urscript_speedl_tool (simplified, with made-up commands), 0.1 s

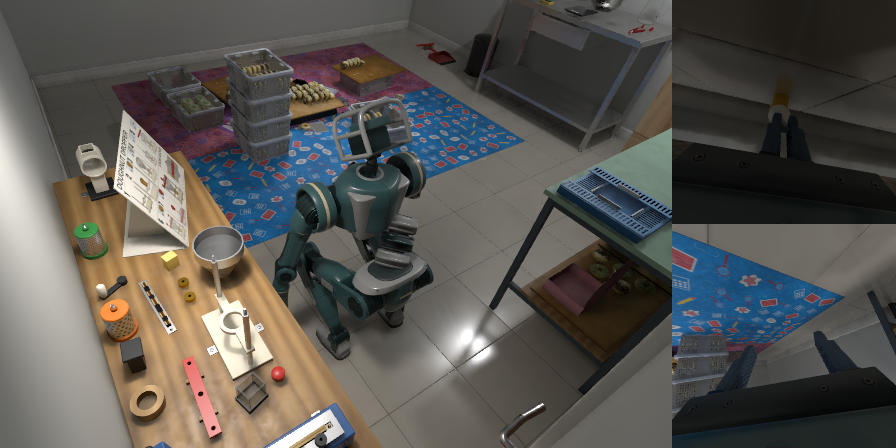R 67 1451 1779, -72 66 21, -28 0 -96, 80. L -255 1700 980, -71 52 -48, 56 1 -83, 9. Base. Camera 1790, 6 68 73, 100 -8 0

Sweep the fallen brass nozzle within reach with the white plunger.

right: speedl(in_tool([0.000, 0.000, 0.000, 0.00, 0.00, 0.00]), a=5)
right: rq_move(69)
left: speedl(in_tool([0.000, 0.000, 0.000, 0.00, 0.00, 0.00]), a=5)
left: rq_move(254)
set_base([0.000, -0.133, 0.00])
